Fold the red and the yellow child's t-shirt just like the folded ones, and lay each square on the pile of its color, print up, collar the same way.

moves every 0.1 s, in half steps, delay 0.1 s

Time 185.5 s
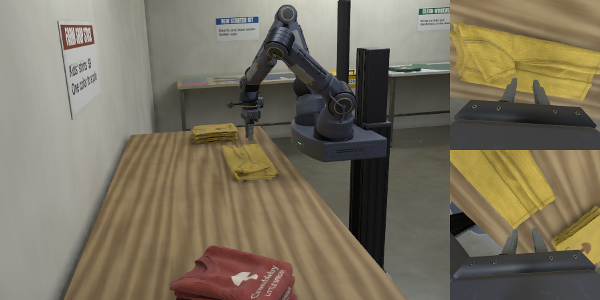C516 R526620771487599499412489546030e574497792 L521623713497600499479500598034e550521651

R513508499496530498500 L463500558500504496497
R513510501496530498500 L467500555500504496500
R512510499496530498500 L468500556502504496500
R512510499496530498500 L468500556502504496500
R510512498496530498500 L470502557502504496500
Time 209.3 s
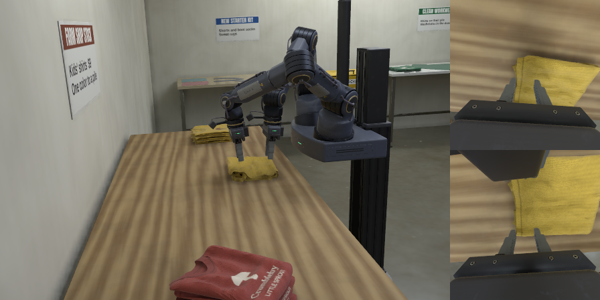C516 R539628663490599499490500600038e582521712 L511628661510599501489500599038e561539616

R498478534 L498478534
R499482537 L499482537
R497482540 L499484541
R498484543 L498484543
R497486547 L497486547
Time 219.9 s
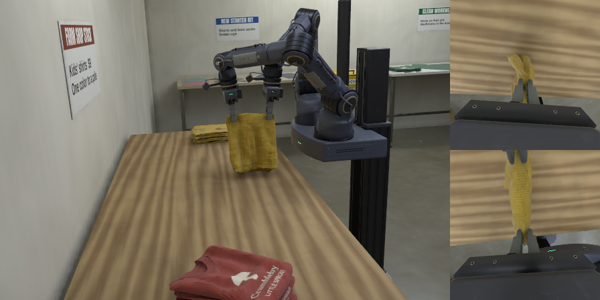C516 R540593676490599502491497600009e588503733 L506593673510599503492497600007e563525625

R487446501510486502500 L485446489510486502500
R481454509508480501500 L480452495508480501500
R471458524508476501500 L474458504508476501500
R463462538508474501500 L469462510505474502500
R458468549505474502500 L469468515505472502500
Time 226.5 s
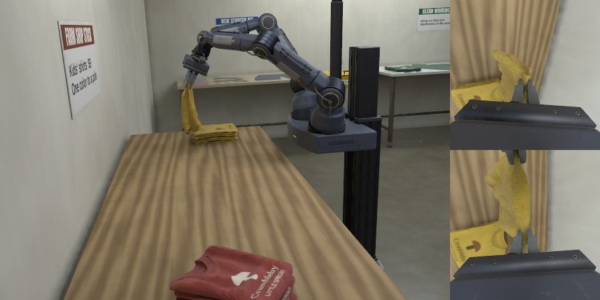C516 R452571795459590485410457490008e553505817 L456571761457590506410458490007e542524708

B493436498
B493442498
B494448498
B495458499
B497470499
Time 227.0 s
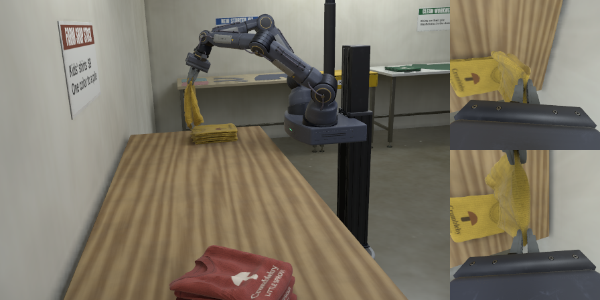C516 R453571828459590485410457490008e554505849 L456571794457590506410458490007e542524741

B498482500
hold
hold
hold
hold
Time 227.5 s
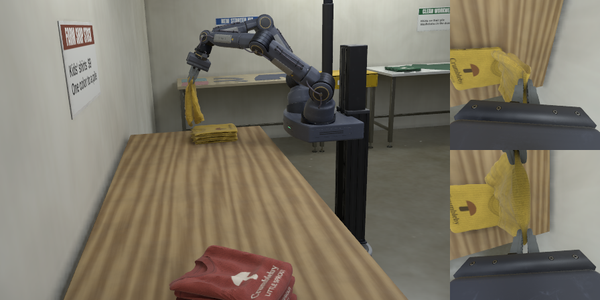C516 R453571836459590485410457490008e554505857 L456571802457590506410458490007e542524749

hold
hold
hold
hold
hold
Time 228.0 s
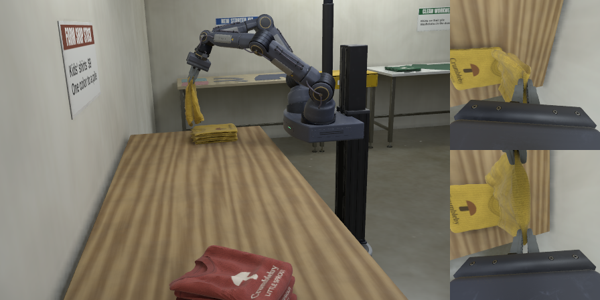C516 R453571836459590485410457491008e554505858 L456571802457590506410458490007e542524749

hold
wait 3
L503498499
hold
hold
R496498500501500503500 L496498500501500503500
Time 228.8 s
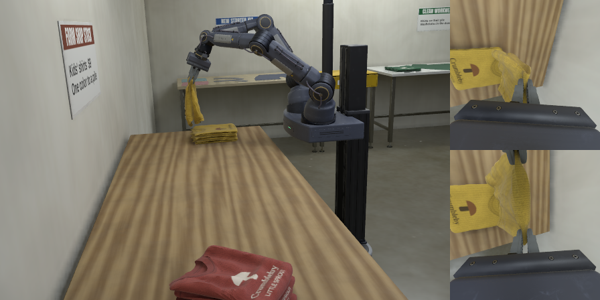C516 R453571836459590485410457490008e554505858 L456571802457590506410458490007e542524749

R484498502499500506500 L487498501499500506500
R472502503498498510500 L475502502498498510500
R466504502499498513500 L468504503499498513500
R464506502500498515500 L464508502499498517500
R462512501498498519500 L465512500498500519500
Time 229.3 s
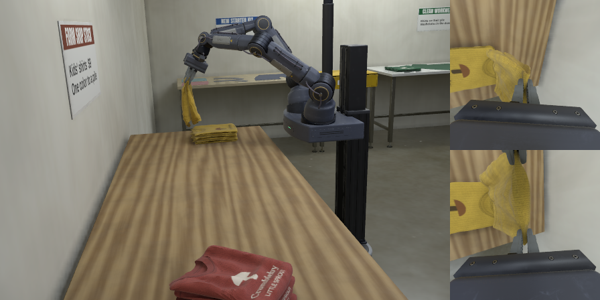C516 R447572837453587484413451490008e552507858 L450572803451587505413451490007e541526751

R465522500497500521500 L466522498497500521500
R470530498497500521500 L469530497497500521500
R483532494498500519500 L482534496498500519500
R495530496499500517500 L497530497499500517500
R518524499499500513500 L518524499500498511500
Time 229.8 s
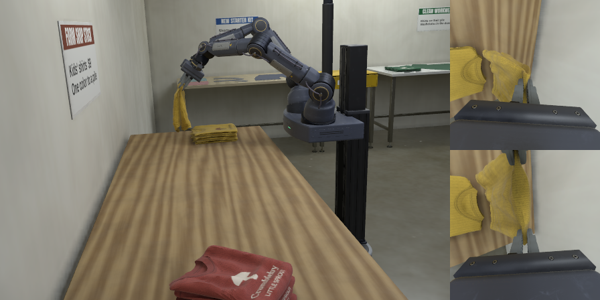C516 R439579837439578482423437491008e549509859 L443579803437578503422437491007e540527752

R536522503 L536520503499500506500
R546518505500500504500 L547518503500500504500
R549518504500500504500 L549518502500500504500
R549516504500500504500 L548518502500500504500
R547514503 L547516503
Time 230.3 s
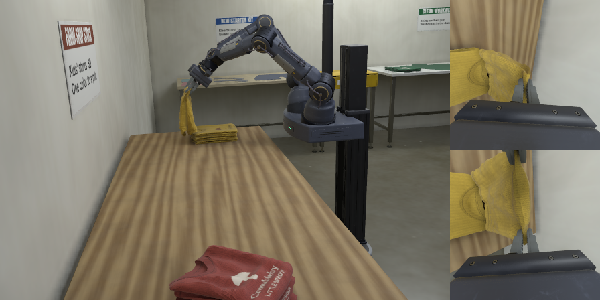C516 R448584838435574482427433492008e554506862 L452585804433574503426433491007e545521749

R547514503501500503500 L547512503498500504500e515484496
R544514504 L546512505498500504500e514484498
R544514504498500504500 L544514504
R545514503 L544516504501500503500
R544516504501500503500 L543516502
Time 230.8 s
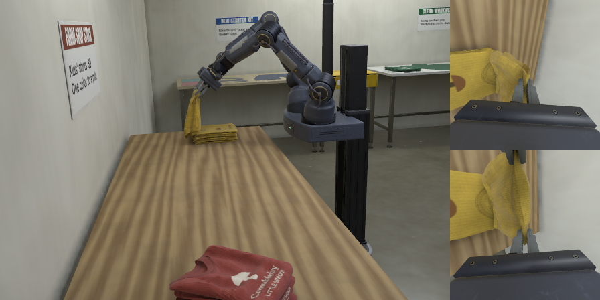C516 R460589839433572481428431492008e563502864 L464589805431572503428431492007e551515749

R542518504 L543518502499500502500
R540520503501500503500 L540520503
R540520503499500502500 L540522503499500502500
R536520503 L538520504
R532518501 L532518501
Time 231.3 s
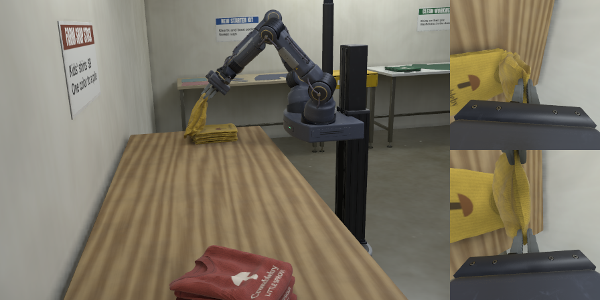C516 R470594840432571482429430492008e567500865 L474595807430571502429430492007e554512751

R525514503 L523512502
R517508501 L517508501499500502500
R511504500501500503500 L512504499
hold
hold
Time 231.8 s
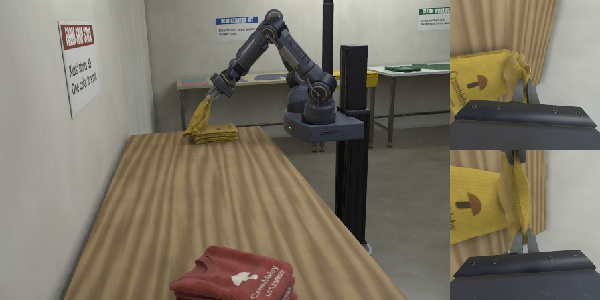C516 R474597841431570482430429492008e568500866 L478597807429571502430429492007e555511752

hold
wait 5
R507500499 L506500501
R512504499 L513504501
R519508502 L520508500501500503500
R525510503 L524512500
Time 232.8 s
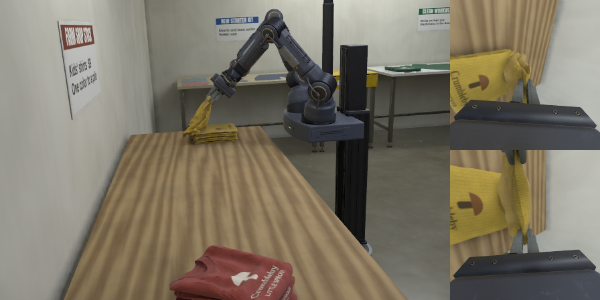C516 R475598841431570482430429492008e568500865 L479598807429570502430429492007e555511752

R530514502499500502500 L530516502
R530518501 L531518503
R531520503 L532520501
R531520503 L532520501499500502500
R532522501499500502500 L532522501
